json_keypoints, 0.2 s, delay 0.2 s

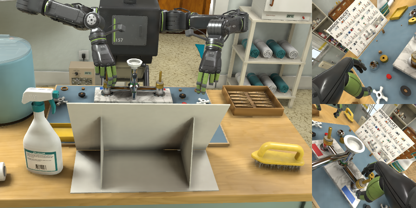R 491 -93 95, 0 1 -100, 94 34 0, 50, tips 15 14 125, 23 80 126, 6 80 126, -10 40 66, -22 39 59. L 569 258 112, 0 0 -100, -94 34 -1, 51, tips 15 -14 125, 24 -80 126, 6 -80 125, -10 -40 66, -21 -39 60. Base. Camera 1774 -72 744, -86 11 -50, 9 99 7
{"right": {"points": [491.3, -94.2, 214.6, 458.3, -105.3, 94.4, 524.6, -81.6, 94.7], "thumb": [15.2, 14.2, 124.7], "index": [23.5, 79.5, 125.5], "middle": [6.4, 79.7, 125.5], "ring": [-9.7, 40.1, 65.6], "little": [-21.5, 39.1, 59.2]}, "left": {"points": [568.1, 258.7, 231.6, 535.2, 270.4, 111.5, 601.9, 246.2, 111.8], "thumb": [15.2, -13.8, 124.6], "index": [24.1, -79.7, 125.6], "middle": [6.1, -79.7, 125.3], "ring": [-9.8, -40.5, 65.7], "little": [-21.5, -38.9, 59.5]}, "base": [0.0, 0.0, 0.000]}

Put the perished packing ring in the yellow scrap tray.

{"right": {"points": [491.0, -95.8, 214.9, 468.1, -103.3, 94.9, 514.4, -86.7, 95.0], "thumb": [15.2, 26.2, 124.7], "index": [23.5, 67.5, 125.5], "middle": [6.4, 67.7, 125.5], "ring": [-9.8, 40.0, 65.3], "little": [-20.8, 38.8, 59.4]}, "left": {"points": [568.1, 258.6, 231.6, 535.3, 270.3, 111.5, 601.8, 246.1, 111.8], "thumb": [14.9, -13.4, 124.5], "middle": [6.1, -79.5, 125.2], "ring": [-9.8, -40.5, 65.9], "little": [-21.2, -38.9, 59.6]}}
